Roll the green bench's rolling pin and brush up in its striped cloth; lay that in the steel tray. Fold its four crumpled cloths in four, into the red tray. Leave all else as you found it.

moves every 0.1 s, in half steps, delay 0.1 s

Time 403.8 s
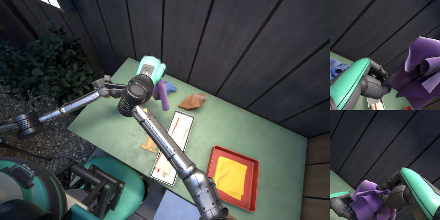C564 R493606338512588545522453585000t516537624i523551626m505552627r487547622l472549609e530582225 L494646345589504455455500411007t515464625i521442625m504443625r487444622l472436610e368650302

Lt500494500i500505500m500505500l500506500
Lt500493500i500506500m500505500r500506499l500506500
Li500506499m500506499l500506500
Lt500493499i500508498m500506500l500506499
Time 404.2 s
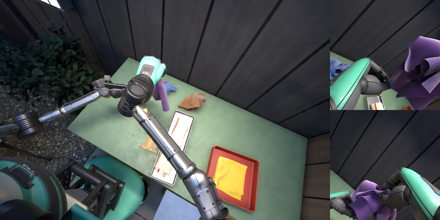C564 R493606338512588545522453585000t516537624i523551626m505552627r487547622l472549609e530582225 L494646345589504455455500411000t515459626i521446626m504448626r487450622l472443610e368650302

Lt501487496i499510497m500504499l501506499
Lt502477492i499513495m501506497
Lt503470488i498516493m501508495
Lm501508496
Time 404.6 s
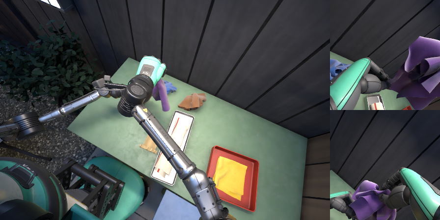C564 R493606338512588545522453585000t516537624i523551626m505552627r487547622l472549609e530582225 L494646345589504455455500411000t515459626i522448626m504451626r487453621l473450609e368650302

hold
Lt503474489
hold
hold
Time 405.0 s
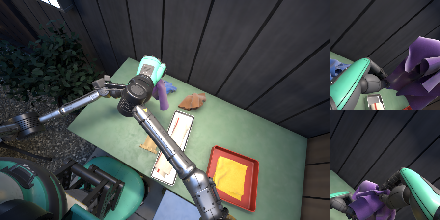C564 R493606338512588545522453585000t516537624i523551626m505552627r487547622l472549609e530582225 L494646345589504455455500411000t515456625i521447626m503451626r487453621l473451609e368650302

hold
hold
hold
hold
